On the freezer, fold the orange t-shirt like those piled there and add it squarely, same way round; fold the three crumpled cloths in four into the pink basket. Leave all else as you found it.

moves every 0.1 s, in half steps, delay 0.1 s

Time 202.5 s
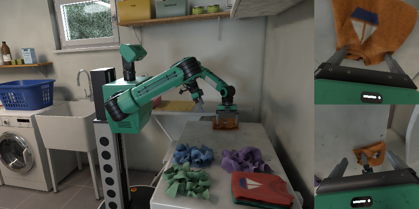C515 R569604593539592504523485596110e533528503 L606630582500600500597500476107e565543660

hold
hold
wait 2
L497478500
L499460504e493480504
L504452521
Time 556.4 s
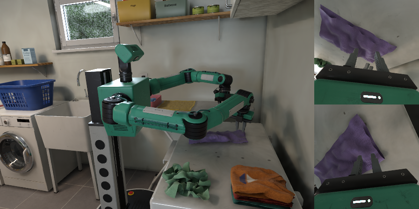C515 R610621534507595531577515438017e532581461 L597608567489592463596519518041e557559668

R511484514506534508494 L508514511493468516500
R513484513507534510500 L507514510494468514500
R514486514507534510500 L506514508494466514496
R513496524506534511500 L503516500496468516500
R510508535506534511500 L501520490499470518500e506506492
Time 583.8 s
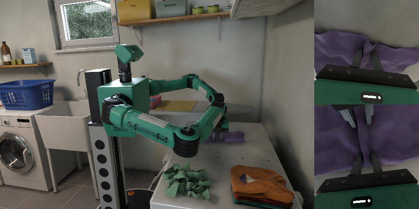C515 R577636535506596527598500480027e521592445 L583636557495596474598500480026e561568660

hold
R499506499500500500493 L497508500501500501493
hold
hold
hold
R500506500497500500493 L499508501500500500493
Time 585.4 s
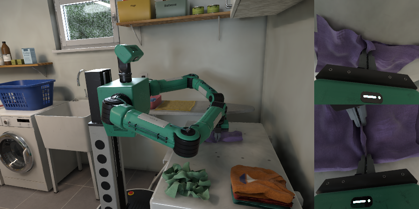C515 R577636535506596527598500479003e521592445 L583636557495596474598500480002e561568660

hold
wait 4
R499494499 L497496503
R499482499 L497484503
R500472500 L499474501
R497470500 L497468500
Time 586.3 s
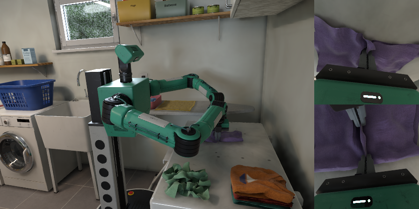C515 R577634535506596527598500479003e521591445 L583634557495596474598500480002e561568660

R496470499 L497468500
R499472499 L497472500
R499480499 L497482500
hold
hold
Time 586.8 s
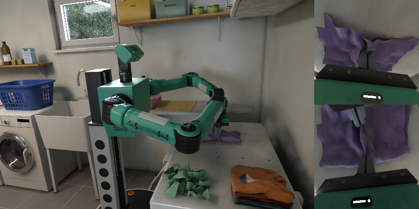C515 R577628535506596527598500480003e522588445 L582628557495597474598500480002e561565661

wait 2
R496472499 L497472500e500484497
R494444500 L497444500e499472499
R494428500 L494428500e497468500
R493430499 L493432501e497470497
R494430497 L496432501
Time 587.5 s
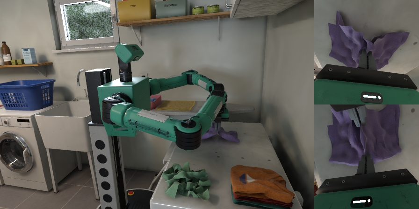C515 R577619535506596527598500479003e523583445 L582619557495596474598500480002e560560661

R496430499 L496432501
R494430500 L496432501
R490430499 L493432501
R480428500 L480428503501502499500
R469426503500502500500 L469428506e490464504
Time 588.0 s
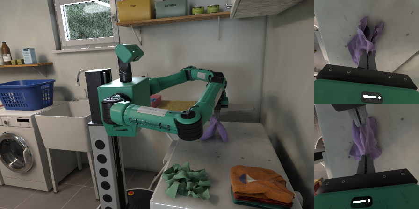C515 R576601535506596527598500480003e524574445 L581601557495596474598500480002e559553661

R462426504 L462426507500502500500e487462507
R460426506500502500500 L460426508500502500500
R460428506 L460426508500502500500
R462426507500502500500 L460428508501504501500
R460426506 L460428508
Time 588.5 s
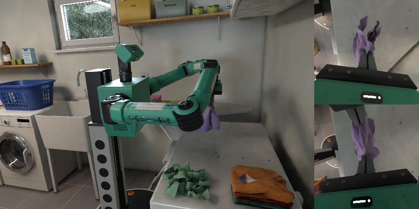C515 R567583537506596527598500478003e524564445 L572583559495596474598499478002e556544663

R463432506500502500500 L463432506500502500500e487466501
R475456503 L476456504
L489482503
R499498499
hold
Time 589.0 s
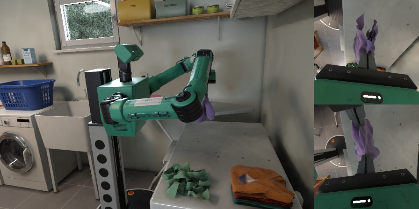C515 R560569538507596527597500477003e524556446 L565570560494596474597500477002e553537664

hold
hold
hold
hold
hold
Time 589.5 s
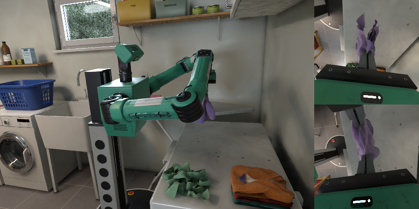C515 R560569538507596527597500477003e524556446 L565570560494596474597500477002e553537664

hold
hold
hold
hold
hold
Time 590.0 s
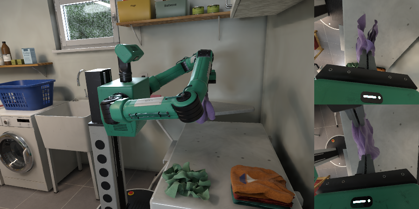C515 R560569538507596527597500477003e524556446 L565570560494596474597500477002e553537664

hold
hold
hold
hold
hold
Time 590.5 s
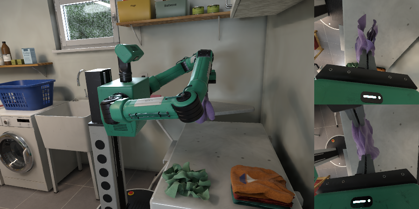C515 R560569538507596527597500477003e524556446 L565570560494596474597500477002e553537664

hold
hold
hold
hold
hold
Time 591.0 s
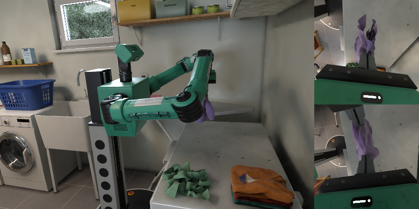C515 R560569538507596527597500477003e524556446 L565570560494596474597500477002e553537664

hold
hold
hold
hold
hold
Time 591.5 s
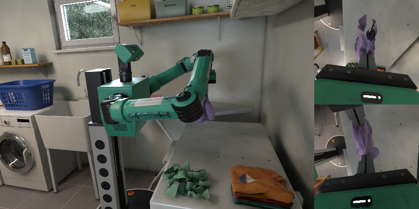C515 R560569538507596527597500477003e524556446 L565570560494596474597500477002e553537664

hold
hold
hold
hold
hold
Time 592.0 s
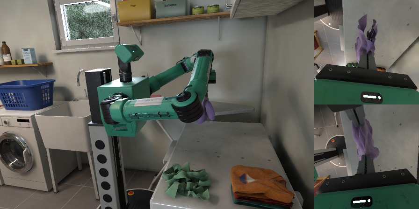C515 R560569538507596527597500477003e524556446 L565570560494596474597500477002e553537664

hold
hold
hold
B500500504
B500500512
B500500520
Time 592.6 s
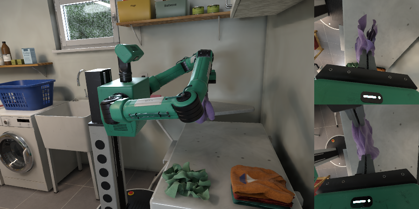C515 R560569538507596527597500477003e524556447 L565570560494596474597500477002e553537664

B500500527
B500500533
B500500540
B500500546
B500500552
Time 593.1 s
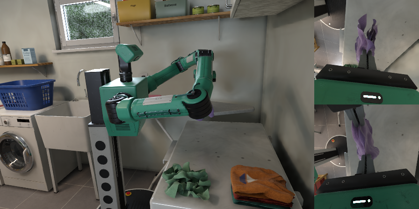C515 R563570551504596528599500487003e536556456 L565570574497596474599500487002e542537676

B500500558
B500500564
B500500569
B500500573
B500500577
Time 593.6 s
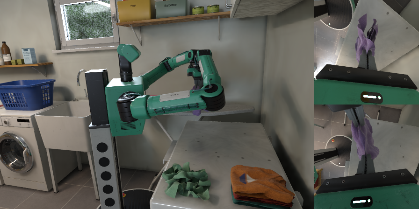C515 R563570579498596528600500509003e557556480 L560570601502596474600500509002e515538696

B500500580
B500500583
B500500585
B500500587
B500500588
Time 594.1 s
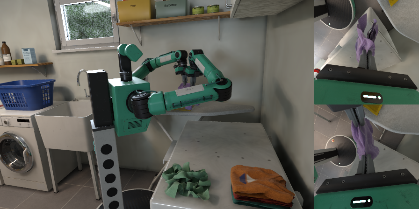C515 R553570614490596526593500538003e576556518 L544570635510596476593500537002e474538713

L499498499 B500500588
B500500588
B500500587
B500500585
B500500583
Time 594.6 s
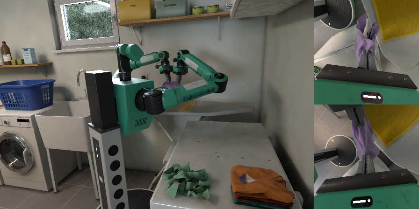C515 R532570648482596521576500565003e584556564 L517570665517596480576500565002e426538717

B500500580
B500500577
B500500573
B500500569
B500500565
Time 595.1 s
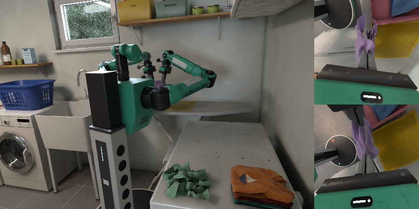C515 R504570671477596515555500584003e578556606 L485570684522596486555500584002e383538707

B500500559
B500500554
B500500547
B500500541
B500500534
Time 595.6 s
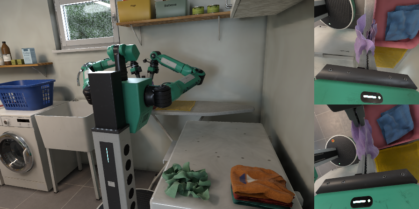C515 R480570683474596510536500593003e566556634 L459570691525596491536500593002e354538692

B500500527
B500500520
B500500513
hold
hold
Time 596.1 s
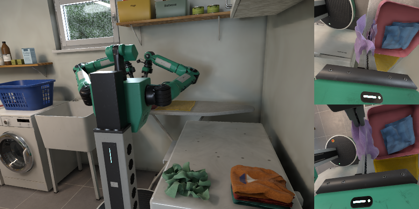C515 R469570686473596508527500596003e559556646 L447570692525596493527500596002e343538684

hold
hold
R500498497
hold
L500498497
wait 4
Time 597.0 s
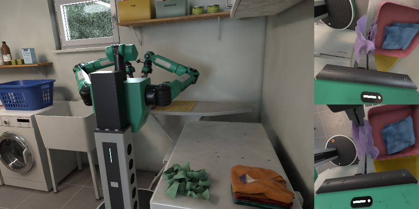C515 R469570686473596508527500596003e559556646 L447570692525596493527500596002e343538684

hold
hold
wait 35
R501518476 L501518476
R501536453 L501538453
R503546443 L501546442
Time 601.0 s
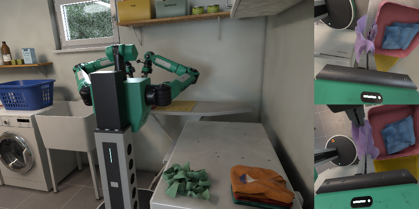C515 R469571685474596508527500596003e560557646 L447571691525596493527500596002e343538684

R503546446 L503546446
R501552462 L503552463e496516504
R501556482 L500556480e497520506
R500558492 L499558490e496524507
R500554497 L500554497e499524507
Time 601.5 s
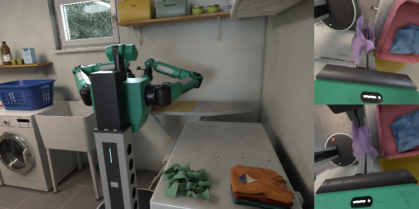C515 R469585674474596508527500596003e565565642 L447585680525597493527500596002e341542685

R506540517499500501500 L504540518497500500500
R513524541496500501500 L511524542496500501500
R517516557493500501500 L514516557494500503500
R517514559493500501500 L514516559494500503500
R516514558496500501500 L514514559496500501500
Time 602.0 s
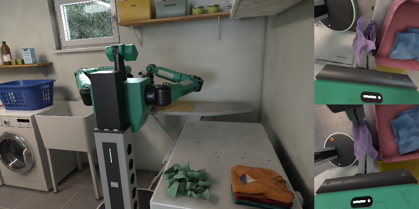C515 R471594682473596504527503596003e566571642 L449595687524596490527503596002e343548687

R514514557496500501500 L514512557496500501500e527508513
R516510558496500501500 L514508557496500501500
R517504559494500500500 L514504559496498501500
R517502559494500500500 L514504559494498503500
R516502558496500501500 L514502559494500503500
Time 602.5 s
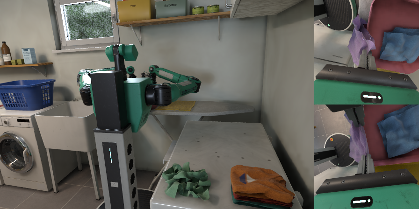C515 R475598698471596499527509596003e562573645 L453598703523596485527509596002e350551691

R516502558496500501500 L514500559494500500500
R516502558496500501500 L513502558494500500500e541506513
R514504554494500500500 L511504554494500503500
R513508547493500501500 L510506547494500503500
R513510541493500501500 L510508541494500503500
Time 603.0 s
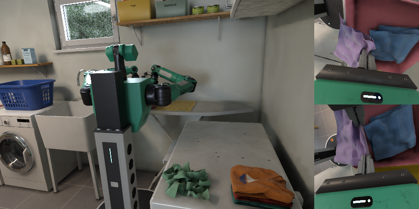C515 R479599713470595494526515595003e555573650 L457599719522595479527515595002e359553694

R511510540493500501500 L510508541494500503500
R513508541493500501500 L508508542494500503500
R513510541493500501500 L508510542493498501500
R511520537493500501500 L508518537492498503500
R511528531493500501500 L507526533493500504500e549514507
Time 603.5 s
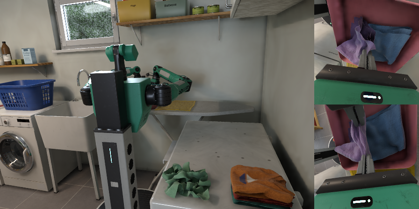C515 R481602725467594487526522594003e546573655 L460602731520594473527522594002e369556696

R511532528493500501500 L507532530494500503500
R510532527493500501500 L507530530494500503500
R508532528493500499500 L507532530492500503500
R508532528493500499500 L507532530493500504500
R508530523494500500500 L507530524494500503500
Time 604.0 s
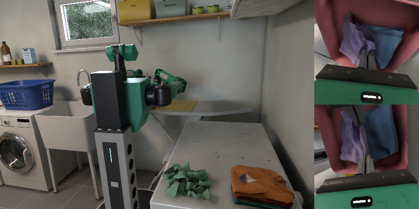C515 R484610734466592480525529592003e536574659 L462610740518592466526529592002e380561698

R508530517494500503500 L504528518496500501500
R507528516494500500500 L503526517496500501500
R507528516494500500500 L503526517494500503500
R507528516494500500500 L503526517494500503500
R507526513494500500500 L504524516494500503500
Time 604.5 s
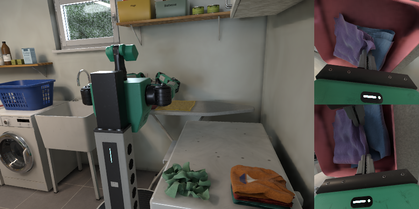C515 R485618740464590475525535590003e524575662 L464618746517590460526535590002e392567698

R504516504 L501516510
R501504496499500499500
R501498490 L499496496
hold
R503498489
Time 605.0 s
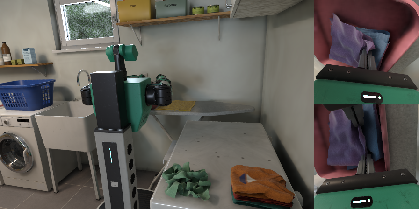C515 R486621744464589473525538589003e507573665 L465622749516589458526537589002e399570697

hold
hold
R501498490503500500510 L499496496503500500510
R501496490504500499511 L499496496504500499512
R504496490504500499500 L500496497504500499500
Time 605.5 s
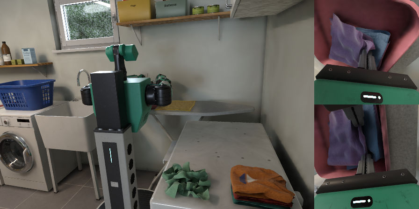C515 R486621744464589473525537590005e510573664 L465622749516590458526537589005e398570697

R500494494507500499500 L503494497506500500500
R500480500511500497500 L501480504511500497500
R503464506516500496500 L503464508516500496500e490474501
R504454510518500496500 L503456511518500496500e489468500
R503452508518500496507 L503454508518500496506e484472499
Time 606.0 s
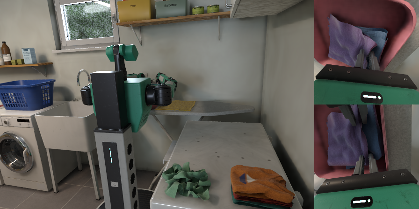C515 R487618745466592480526529592014e521573663 L465618750518592466526529592014e394566698

R496442487517500497500 L497444489517500494500e458468500
R489430463516500496505 L489430466516500496504e436460499
R487422448516500496500 L483422449514500497500e429456494
R484420445514500497504 L484422445513500496504e434460490
R484420448513500499500 L484424448513500496500e443460489
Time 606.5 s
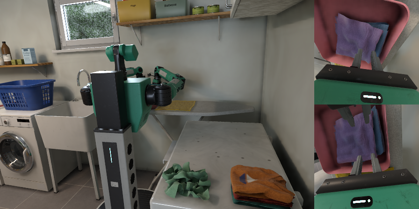C515 R485603740471595495527514595025e537568658 L463603746521596480527514595025e379555697

R484422450513500499504 L486424449513500496504e449460486
R486424449514500497500 L486424449513500496500e453462484
R486428452514500497500 L486428452513500496500e459466484
R490454467 L490454467
R497482486 L497482486
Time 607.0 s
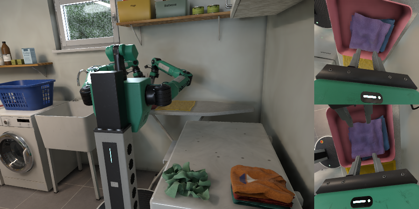C515 R481583727473596507527500596033e549560653 L459583733525596492527501596033e364544693

R501500499 L501500499
hold
hold
hold
R499496496 L497496494
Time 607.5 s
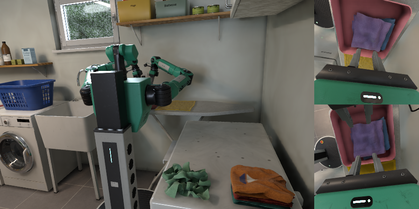C515 R481581726473596508527500596033e549560652 L459581732525596493527500596033e363543692

R497496497 L496496496
L496496496
hold
hold
hold
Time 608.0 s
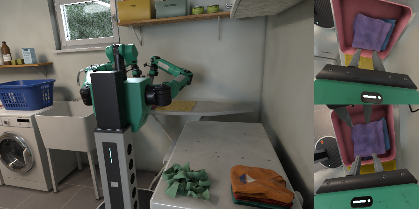C515 R480581725473596508527500596033e549559652 L458581731525596493527500596033e362543692

hold
B500500496
B500500489
B500500480
B500500473
B500500467
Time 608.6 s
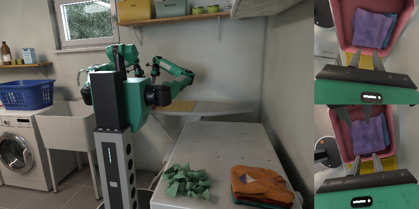C515 R486581724474596509531500595033e552559649 L465581730525596492531500595033e366543694

B500500461
B500500454
B500500447
B500500442
B500500437
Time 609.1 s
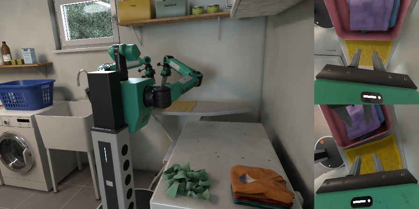C515 R512581714475596513546500589033e563559631 L491581724523596488546500589033e386543704

B500500432
B500500427
B500500424
B500500420
B500500417
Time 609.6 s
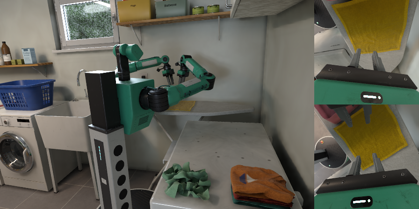C515 R548581690479596519567500574033e576559597 L530581704519596482567500574033e423543712

B500500415
B500500414
B500500413
B500500412
B500500412
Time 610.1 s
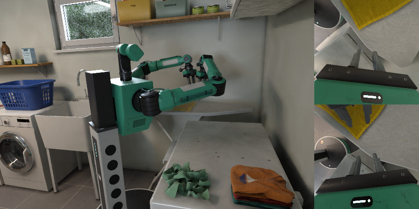C515 R581581650486596524587500550033e579559554 L569581669513596477587500550033e469543710

B500500413
B500500415
B500500417
B500500419
B500500422
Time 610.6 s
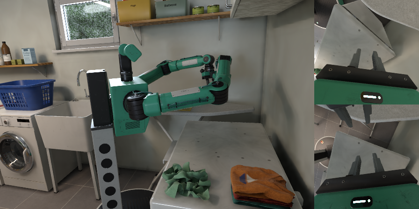C515 R600581601494596527598500521033e569559510 L595581624505596474598500521033e512543693

B500500426
B500500431
B500500435
B500500440
B500500446
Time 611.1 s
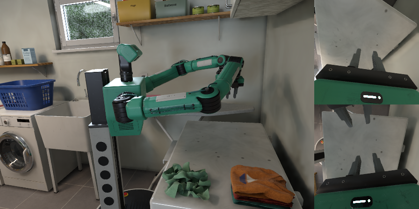C515 R604581559501596528600500495033e550559478 L605581582498596474600500495033e543543669

B500500452
B500500458
B500500464
B500500471
B500500479
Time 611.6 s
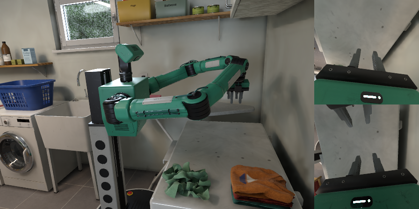C515 R601581533506596527598500480033e534559460 L605581555494596474598500479033e559543650

B500500486
B500500493
hold
hold
hold
